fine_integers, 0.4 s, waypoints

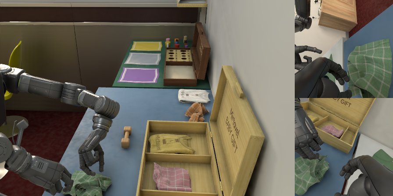R 477 -280 932, 0 24 -97, 100 0 0, 38, tips 15 21 124, 23 73 125, 6 73 125, -10 40 66, -22 39 59. L 560 -149 879, 35 -44 -83, 77 63 -1, 16, tips 15 -31 124, 24 -62 125, 7 -63 125, -10 -40 66, -21 -39 59. Base. Camera 804 -889 1561, -8 88 -47, 100 8 -1
47659,-28047,93227,-20885,-20881,-2552,3754,1469,2079,12438,2339,7341,12534,622,7325,12540,-984,4025,6583,-2152,3910,5927,55971,-14942,87868,11029,23406,-3523,1644,1508,-3111,12442,2350,-6212,12520,654,-6299,12483,-973,-4015,6630,-2074,-3931,5929,0,0,0

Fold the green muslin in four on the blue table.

47673,-28051,93220,-20891,-20883,-2527,3762,1483,2058,12439,2335,7373,12532,619,7332,12537,-988,4016,6583,-2088,3924,5873,56671,-15389,87256,10530,24507,-4892,1626,1514,-3079,12449,2349,-6223,12521,652,-6305,12481,-985,-4021,6562,-2125,-3927,5910,10,-1,-1
